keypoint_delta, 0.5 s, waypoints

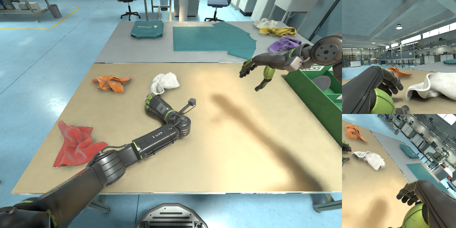R 298 334 441, -9 99 14, -49 -17 85, 60, tips 15 9 125, 21 84 125, 4 85 125, -12 85 121, -28 87 109. L -68 505 512, -21 58 79, 76 60 -24, 32, tips 15 -23 124, 21 -71 125, 4 -70 125, -13 -71 122, -27 -73 109. Base. Head 0 50. Camera 1333, 0 77 64, 100 0 0

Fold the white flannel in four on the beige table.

R500500500497499504502500496t500500500i500500500m500500500r500500500l500500500 L481500561497497502504503500t500500500i500501500m500500500r500499500l500500500 B500500500
